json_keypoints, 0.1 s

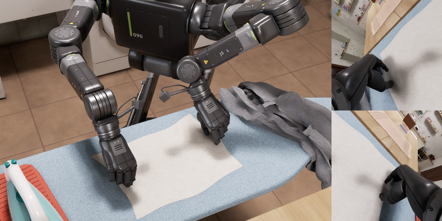R 647 151 895, 6 -3 -100, 60 80 1, 22, tips 14 16 124, 15 63 126, 6 43 74, -10 40 66, -22 39 60. L 408 327 895, -13 11 -98, -60 -80 -1, 19, tips 14 -23 125, 15 -69 126, 7 -44 74, -10 -40 66, -21 -39 60. Camera 1345 516 1893, -68 -25 -69, -35 94 2
{"right": {"points": [639.7, 154.8, 1014.6, 634.1, 134.0, 894.6, 659.5, 167.9, 895.0], "thumb": [14.3, 16.0, 124.5], "index": [15.1, 63.4, 126.1], "middle": [6.4, 43.5, 74.4], "ring": [-9.9, 40.5, 65.8], "little": [-21.5, 39.2, 59.6]}, "left": {"points": [423.9, 313.8, 1013.1, 396.5, 311.9, 894.7, 419.4, 342.9, 895.2], "thumb": [14.5, -22.6, 124.8], "index": [14.6, -68.8, 125.9], "middle": [6.6, -43.5, 74.1], "ring": [-9.9, -40.2, 66.1], "little": [-21.5, -39.3, 59.7]}}

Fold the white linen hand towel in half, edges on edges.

{"right": {"points": [639.8, 154.0, 1011.1, 635.5, 135.0, 891.2, 657.8, 164.8, 891.5], "thumb": [14.7, 18.1, 124.3], "index": [16.1, 55.8, 125.6], "middle": [6.3, 43.6, 74.7], "ring": [-9.4, 40.1, 65.8], "little": [-21.3, 39.2, 60.2]}, "left": {"points": [422.9, 313.6, 1009.9, 400.2, 318.7, 891.7, 412.6, 335.4, 891.9], "thumb": [14.5, -29.1, 123.9], "index": [14.6, -67.2, 125.2], "middle": [6.5, -43.5, 74.2], "ring": [-10.0, -40.0, 66.7], "little": [-21.3, -39.4, 59.7]}}
